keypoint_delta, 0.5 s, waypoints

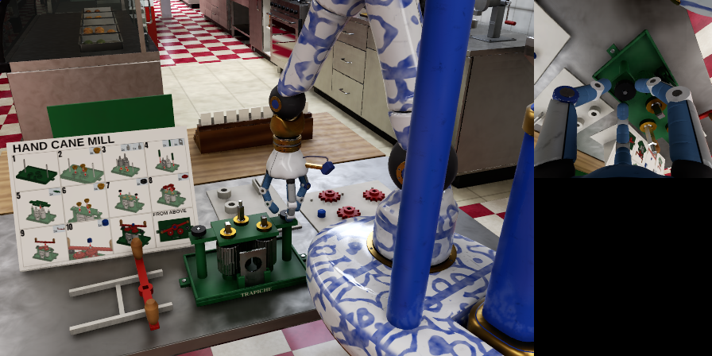R 38 545 941, 0 100 -1, -77 -1 -63, 38, tips 0 -27 147, 23 14 146, -24 13 147. Base. Camera 689, -1 44 90, 100 1 0

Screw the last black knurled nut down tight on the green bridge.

R496506498449500503558501502t500509500i490494500m511495500 B500500500
